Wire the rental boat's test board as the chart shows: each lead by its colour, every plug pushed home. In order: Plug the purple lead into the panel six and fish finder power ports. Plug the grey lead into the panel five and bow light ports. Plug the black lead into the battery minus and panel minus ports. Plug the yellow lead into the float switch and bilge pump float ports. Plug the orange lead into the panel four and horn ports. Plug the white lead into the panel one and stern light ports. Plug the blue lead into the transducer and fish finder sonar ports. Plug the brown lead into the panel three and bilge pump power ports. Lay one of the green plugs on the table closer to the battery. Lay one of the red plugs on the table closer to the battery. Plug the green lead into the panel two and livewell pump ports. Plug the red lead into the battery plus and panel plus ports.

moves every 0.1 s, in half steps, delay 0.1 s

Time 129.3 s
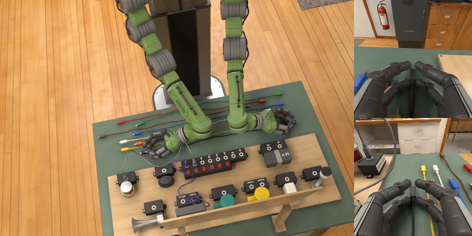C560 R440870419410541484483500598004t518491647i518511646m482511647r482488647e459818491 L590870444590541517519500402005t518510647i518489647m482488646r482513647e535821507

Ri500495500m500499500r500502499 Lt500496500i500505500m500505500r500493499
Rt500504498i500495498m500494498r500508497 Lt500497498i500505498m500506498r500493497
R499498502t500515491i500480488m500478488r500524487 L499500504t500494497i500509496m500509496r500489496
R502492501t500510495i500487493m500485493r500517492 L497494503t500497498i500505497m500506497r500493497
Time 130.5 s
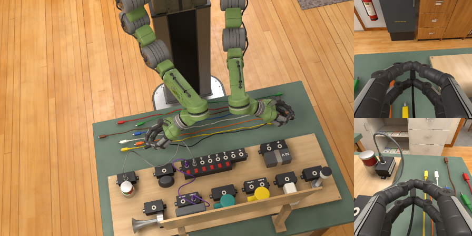C560 R444855420421556474469500595000t518498645i518506646m482508646r482492647e453815501 L586855443583556504505500400000t518505646i518494646m482492646r482508646e535819518

L498494499500502503500i500519490m500519490r500481490
R499500502500500500500 Lt500487493i500520489m500520489r500480489
R499500502 Lt500486493i500521489m500522489r500479489
L499498504t500485492i500522488m500523488r500477488
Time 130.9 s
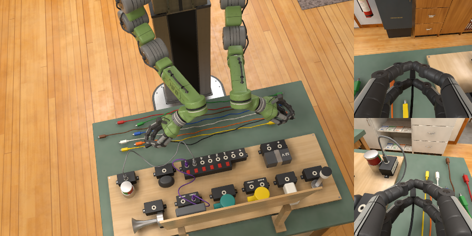C560 R445852419424559473466500594000t518497645i518506646m482508646r482492647e452814502 L586853443581559502502500400000t518505646i518494646m482492646r482507646e535818519

Lt500484492i500523487m500524487r500476487
Lt500483491i500524486m500525486r500475486
R500500503 Lt500483490i500525485m500526485r500474485
Lt500482490i500527484m500527484r500473484
R500500503 Lt500481489i500528483m500528483r500472483
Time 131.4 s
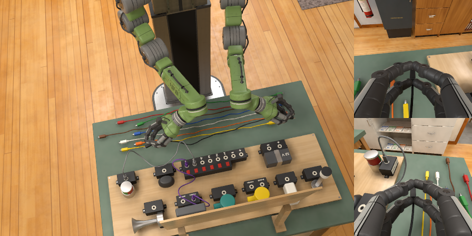C560 R445852419424559472466500594000t518497645i518506646m482508646r482492647e452814502 L586853443581559502502500400000t518504646i518494646m482492646r482507646e535818519

Li500529482m500530482r500471482
Lt500480488i500530481m500531481r500470481
Lt500479487i500531480m500532480r500469480
R504490501498502499500 L502490501499498502500t500478487i500532479m500533479r500468479
R512474502498504496500 L503474500497496503500t500478486i500533478m500534478r500467478
R521452500497508492500 L505454497493492505500t500477485i500534477m500535476r500466476
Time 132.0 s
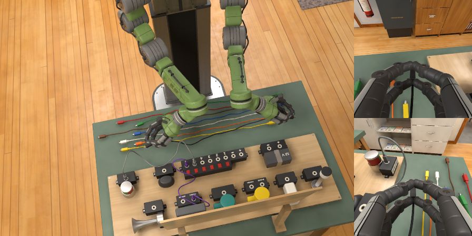C560 R446851419424559473467501594000t518497645i518506646m482508646r482492647e453814502 L586851443580560502503500400000t518504646i518494646m482492646r482507646e535818519

R532434496495512488500 L511436493489488509500t500476485i500535476r500465476
R544422488493516484500 L516422485487484512500t500476484i500535475m500536474r500464474
R555418476490522481500 L519418472484480515500t500475483i500536474m500537473r500463473
R564424462488524477500 L522424459483476517500t500474483i500537473m500538472r500462472
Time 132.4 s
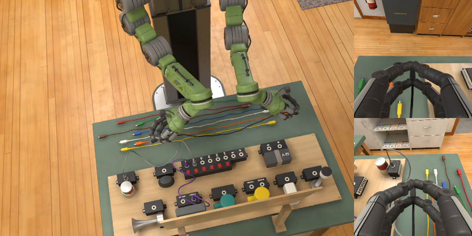C560 R454837418428565477477508597000t518497645i518506646m482508646r482492647e456807498 L588837440575566504513492401000t518504645i518494646m482492646r482507646e537813514

R571436450488526474500 L524436444482474518500t500474482i500538472m500539471r500461471
R576450442489526472500 L522450434479474522500t500473482i500539471m500540470r500460470
R579462436488526471500e548432420 L517464431477474520500t500472481i500540470m500541469r500459469
R580476437486528470500 L509476428476472522500t500472480i500541468m500542468r500459467
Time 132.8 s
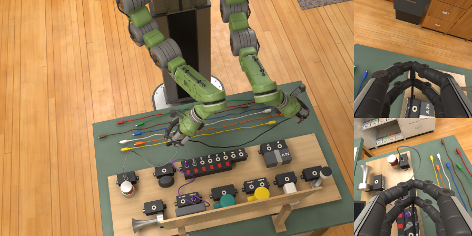C560 R470825406437576485499518598000t518497645i518506646m482508646r482492647e467793482 L593825427564577508534482408000t518503645i518494646m482492646r482507646e541801498

R583486440485528469500 L500484429475472523500t500471479i500541467m500542466r500458466
R588492446483530467500 L488490434474470525500i500542466m500543466r500457465
R595498460482532466500 L474496441474468525500t500470478i500543465m500544464r500456464
R599502477480534462500 L461500453469466527500i500543464m500545463r500456463
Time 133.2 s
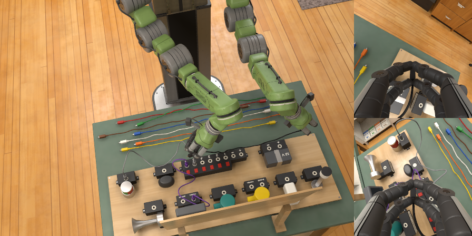C560 R490823393452587489526526593000t518497645i518506646m482508646r482492647e477782466 L592823412548588507557475422000t518503645i518494646m482492646r482507646e547791482

R597506494480536459500 L448506469468464528500t500469477i500544463r500455462
R590510511480538459500 L438510486467462530500
R583516526480538459500 L433514501468462531500
R570522541480538459500 L438520518468462531500
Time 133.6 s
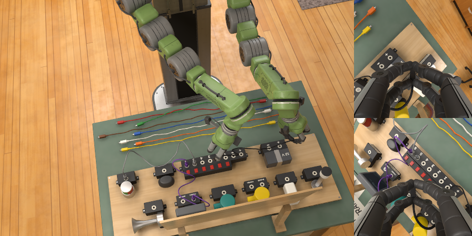C560 R511825392474596487557526578000t518497645i518506646m482508646r482492647e483782462 L581825405528596496581474448000t518503645i518494646m482492646r482507646e548791479

R554528551481538458500 L441526532468462531500
R538536557480538459500 L449534541470462529500
R524542558481538460500 L458542546471462531500
R514548551484536463500 L468550544472464529500
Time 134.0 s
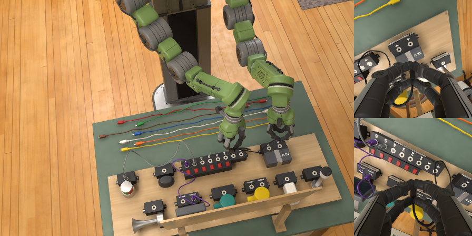C560 R523831402498597476583515554000t518497645i518506646m482508646r482492647e482800471 L569831411511597478596485478000t518503645i518494646m482492646r482507646e547805489

R507550541486534467500 L477554536475468526500
R504548527490524475500 L484550525482476518500
R501544514495512488500 L490544515491488511500
R498530506 L495530506
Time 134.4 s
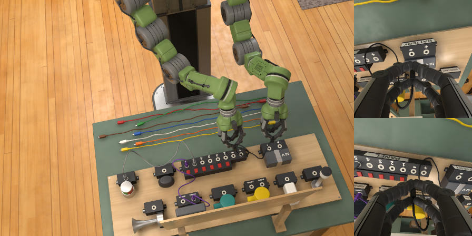C560 R526841410512593466594500535000t518497645i518506646m482508646r482492647e475817483 L565842417501593464600499501000t518503645i518494646m482492646r482507646e546822503

R497514503
L499502502
hold
hold
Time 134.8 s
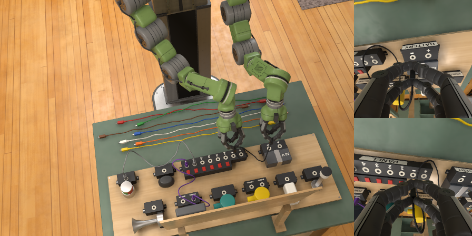C560 R526845410512593466594500534000t518497645i518506646m482508646r482492647e473820484 L564845417500593464600500501000t518503645i518494646m482492646r482507646e546824505

hold
hold
R497496500 L497496503
hold
hold
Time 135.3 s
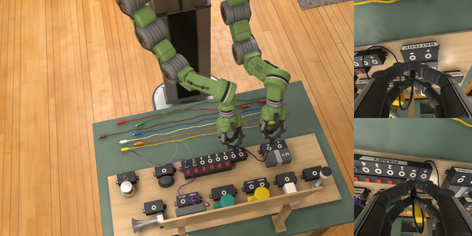C560 R526844410512593466594500534000t518497645i518506646m482508646r482492647e473820484 L564845417500593464600500501000t518503645i518494646m482492646r482507646e546824505

hold
R496522505 L496522502
R496546505498498499500 L496542502
R497546503 L496542502
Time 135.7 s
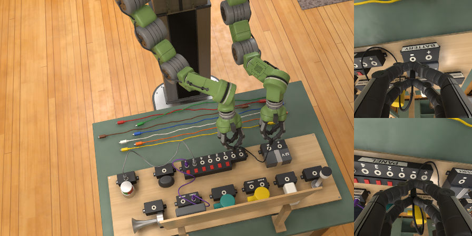C560 R526848410512593466594500534000t518497645i518506646m482508646r482492647e473820485 L564848417500593464600500501000t518503645i518494646m482492646r482507646e546825505

R497532503 L499530502
R497522503 L499522502
R497518503 L497518503500500500500
R499518502 L497518503
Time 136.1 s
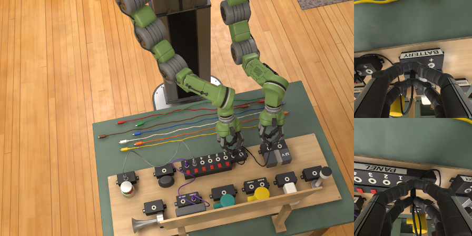C560 R526854410513593466594500535000t518497645i518506646m482508646r482493647e471823487 L564854417500593464600500501000t518503645i518494646m482492646r482507646e545827508

R497522503 L497522503
R497528503 L497528503
R499530502 L499532502
R497530500
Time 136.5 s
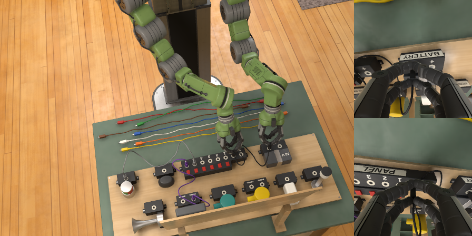C560 R526856411514592464594500535000t518497645i518506646m482508646r482492646e470824488 L564856418501593462600500501000t518503645i518494646m482492646r482507646e545828509

hold
R498516499 L497512500
R500508500 L497504500
R500506500 L497502500
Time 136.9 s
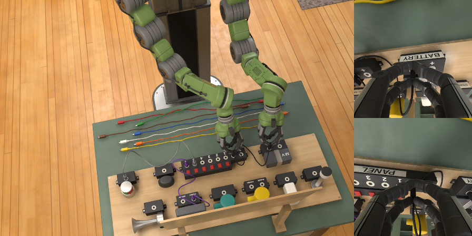C560 R526856410514592464594500535000t518497645i518506646m482508646r482492646e470824488 L564857417501593462600500501000t518503645i518494646m482492646r482507646e545828509

R499506502
hold
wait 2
R499502502
R499498502
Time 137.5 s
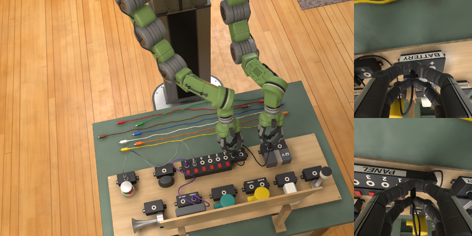C560 R526856410513593465594500535000t518497645i518506646m482508646r482492647e470824488 L564857417500593463600500501000t518503645i518494646m482492646r482507646e545828509

R499496502
R499494502
R499494502
R499494502
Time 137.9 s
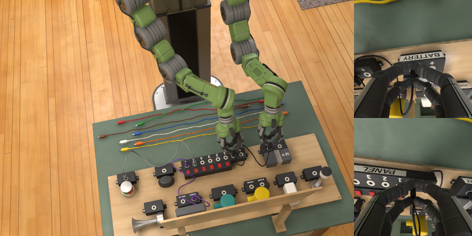C560 R526856410513593466594500535000t518497645i518506646m482508646r482492647e471824487 L564857417500593464600500501000t518503645i518494646m482492646r482507646e545828509

R499492502
hold
R499490502
hold
R499488502
R499486502
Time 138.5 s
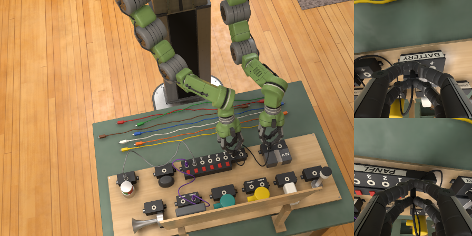C560 R526856410513593466594500535000t518497645i518506646m482508647r482493647e471823487 L564857417500593464600500501000t518503645i518494646m482492646r482507646e545828509

R497490503
R497496503
R496494502
R497492500
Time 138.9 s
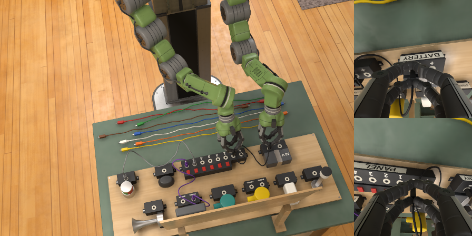C560 R526853410513593466594500535000t518497645i518506646m482508647r482493647e471823487 L564857417500593464600500501000t518503645i518494646m482492646r482507646e545828509

hold
hold
hold
R497504503
R499508502498500499500
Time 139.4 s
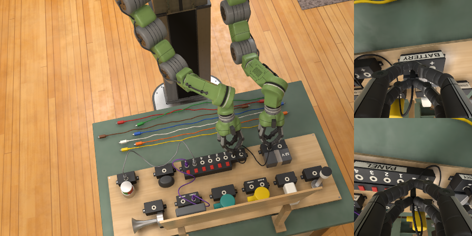C560 R526852410513593466594500535000t518497645i518506646m482508647r482493647e471823487 L564857417500593464600500501000t518503645i518494646m482492646r482507646e545828509

R504506501
R512502502
R514502502
R514500502
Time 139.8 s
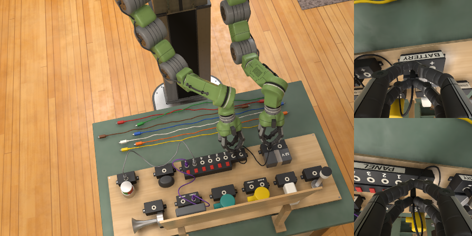C560 R527854410513593465594500535000t518497645i518506646m482508647r482493647e472823487 L564857417500593464600500501000t518503645i518494646m482492646r482507646e545828509

R514500502
R510498501
R499498502
R485498503
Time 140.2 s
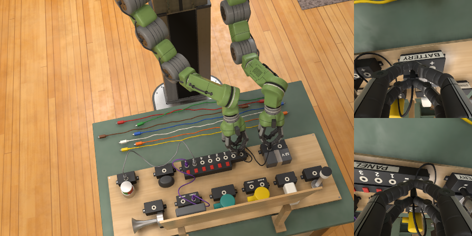C560 R530854410513593465594500535000t518497645i518506646m482508647r482493647e473821486 L564857417500593464600500501000t518503645i518494646m482492646r482507646e545828509

R475498502
R473496501
R482498500
R492498501
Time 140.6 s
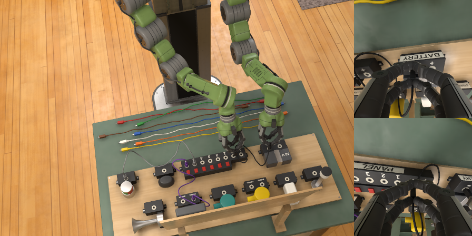C560 R526854411513593465594500535000t518497645i518506646m482508647r482493647e471823487 L564857417500593464600500501000t518503645i518494646m482492646r482507646e545828509

hold
hold
R507500504
R515502505
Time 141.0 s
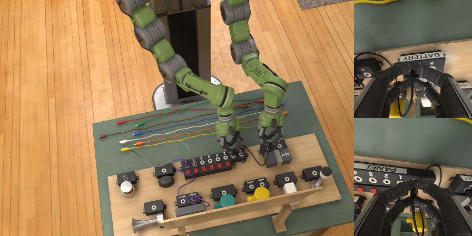C560 R525854410513593465594500535000t518497645i518506646m482508647r482493647e471823487 L564857417500593464600500501000t518503645i518494646m482492646r482507646e545828509

R519500506
R522498505
R520500507
R518500507
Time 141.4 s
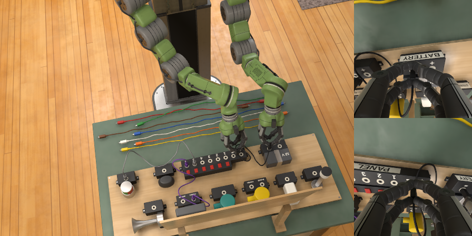C560 R530854411513593465594500535000t518497645i518506646m482508647r482493647e473822487 L564857417500593464600500501000t518503645i518494646m482492646r482507646e545828509

R513498506
hold
R488498498
R471498494
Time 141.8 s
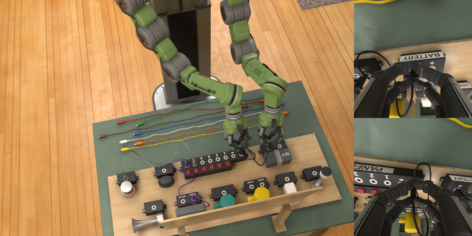C560 R533854412513593465594500535000t518497645i518506646m482508647r482493647e475821487 L564857417500593464600500501000t518503645i518494646m482492646r482507646e545828509

R464498493
R465498494
R477498496
R490498499499502502500
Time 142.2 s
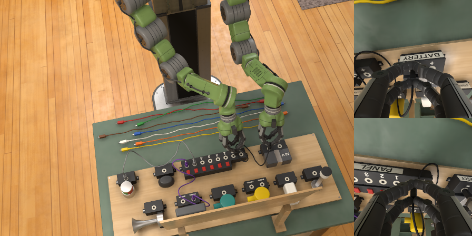C560 R527854411513593465594500535000t518497645i518506646m482508647r482493647e471823487 L564857417500593464600500501000t518503645i518494646m482492646r482507646e545828509

hold
R499498502500500500500
R499498502
hold
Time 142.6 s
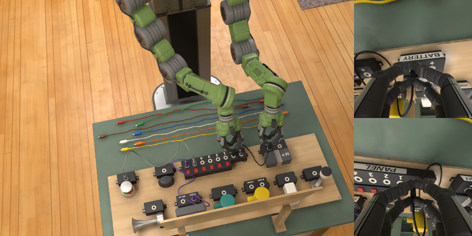C560 R526854410513593465594500534000t518497645i518506646m482508647r482493647e471823487 L564857417500593464600500501000t518503645i518494646m482492646r482507646e545828509

R499500502
R499506502
R499512502
R497516500
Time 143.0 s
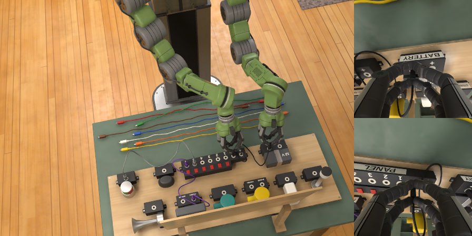C560 R526854410513593465594500534000t518497645i518506646m482508647r482493647e471823488 L564857417500593464600500501000t518503645i518494646m482492646r482507646e545828509

R497522500
R496528502
R497530503 Lr500455462
R497530503
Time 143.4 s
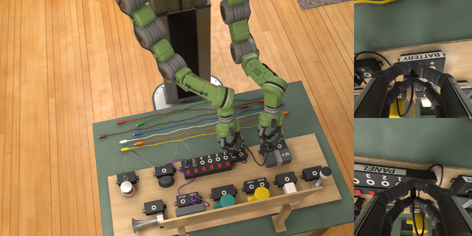C560 R526856410513592464594500534000t518497645i518506646m482508646r482493647e470824488 L564857417500593463600500501000t518503645i518494646m482492646r482507646e545828509

hold
R496512502
R497504500
R497502500
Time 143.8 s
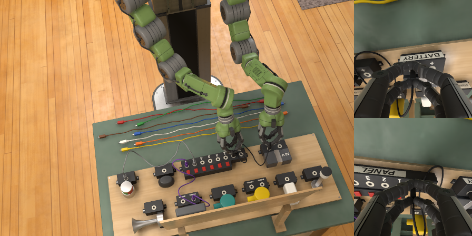C560 R526857410513592464594500534000t518497645i518506646m482508646r482493647e470824488 L564857417501593463600500501000t518503645i518494646m482492646r482507646e545828509

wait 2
Rt500528480i500459468m500458466r500543466 Lt500472480i500540468m500542467r500458467
Rt500513491i500476485m500474484r500526484 Lt500487491i500524485m500525484r500475484
Rt500494499i500500498m500498497r500502497 Lt500505499i500500498m500502497r500499497
Rt500488501i500509501m500508500r500492500 Lt500512501i500490501m500492500r500508500
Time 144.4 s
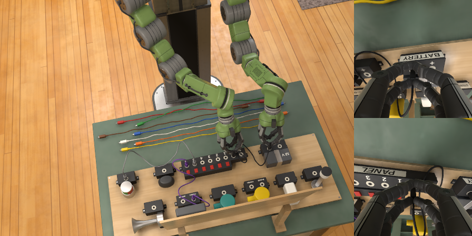C560 R526857410513593464594500534000t518497645i518506646m482508646r482493647e470824488 L564857417500593464600500501000t518504645i518494646m482492646r482507646e545828509

Rm500509500r500491500 Lm500491501r500509501
Rt500493502m500509501r500491501 Lt500507502m500491502r500509502
Rm500504501r500496501 Lm500496501r500505501
Rm500500501r500499500 Lm500499500r500501500
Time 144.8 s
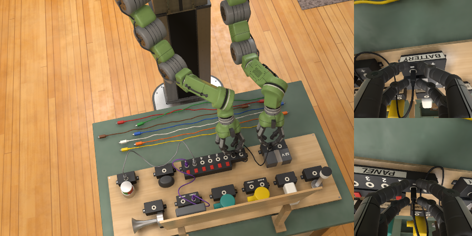C560 R525857410513593465594500534012t518486646i518514646m482516646r482485646e470824488 L564857417500593464600500501013t518515646i518486646m482485646r482515646e545828509

R498494506r500501500 L499492507m500501500r500499500
R494486513m500498500 L498486514
R490470523500498500500 L499470523501502498500
R487450531500496503500 L498450533503504497500r500499500
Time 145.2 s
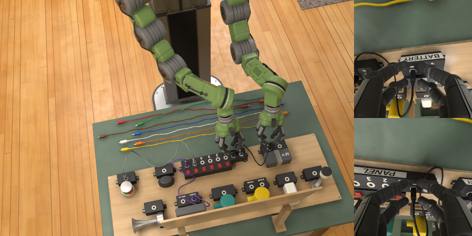C560 R525856411513593465594500534014t518485647i518515647m482516647r482484646e470824489 L564856419500593464600500501015t518516647i518485647m482484647r482516647e545828510

R484440531505488512500 L500440534509514492500
R485438524512474526500 L502438525518528482500
R481440516517464533500 L501440517525538474500
R477440509518460534500e519466477 L501442514528542474500e492422472
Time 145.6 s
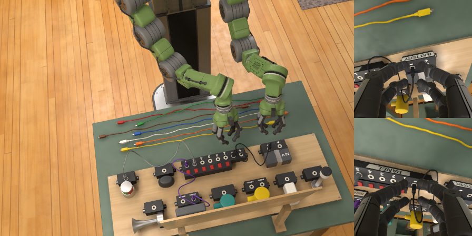C560 R522845418508595469589507544015t518485647i518515647m482515647r482484646e472821488 L565845425503595470599493489015t518516647i518485647m482484647r482516647e545824508

R459444507518460534500 L500446513528542474500
R441448505517462533500 L497450516526540475500
R413454507515464534500 L494458516524536475500
R395458505514466530500 L493468518521532478500
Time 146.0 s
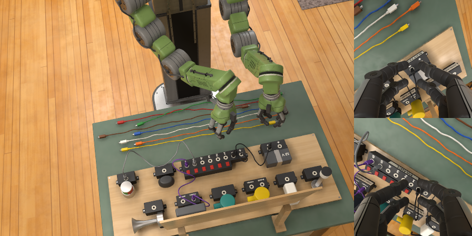C560 R514834419492598481570519568015t518485647i518515647m482515647r482484646e474808484 L566834428515598486588481458015t518516647i518485647m482484647r482515647e543808504

R389472500512472526500 L493478515518528482500
R389484497510476522500 L492488512517524483500
R388492496510478519500 L492492512514522483500
R388496496509480521500 L494496513513522485500
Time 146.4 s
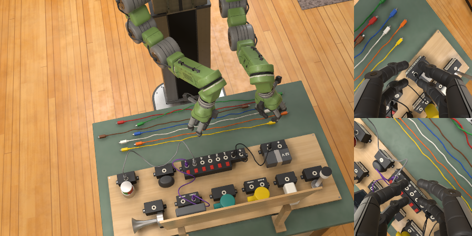C560 R491828420477596486549524584015t518485647i518515647m482515647r482484646e465796488 L565829432527596496574476437015t518516647i518485647m482484647r482515647e540800504

R388498499509480521500 L491500516513522488500
R389502500507480519500 L489504517513520488500
R388508502507480519500 L489510517513520485500
R390514503509478521500 L486516517514522483500
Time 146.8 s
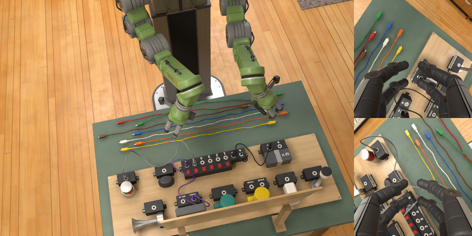C560 R467828419466593488532524592015t518485647i518515647m482515647r482484646e455795492 L563829434537593500560476423015t518516647i518485647m482484647r482515647e537799506

R393524506510476522500e469534521 L483526520517526483500e486504520
R397538512512472526500e485526508 L479538524518530482500e484514525
R409552520512468532500e487516515 L475554529521534478500e482530530
R434568528511462533500 L471570531524538475500
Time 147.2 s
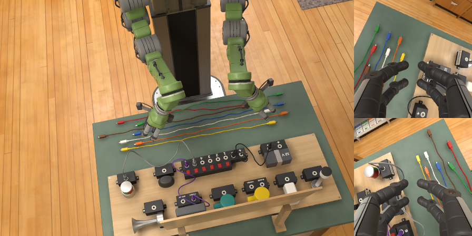C560 R443834420454588489511518598015t518485647i518515647m482515647r482484646e448801498 L560834438549587503541480411015t518516647i518485647m482484647r482515647e533801511

R460580532511460533500 L471580528525538474500
R485580527512462532500 L476580522524536475500
R500572516511468528500 L483572514520532480500
R503556508509476521500 L489554507515524486500
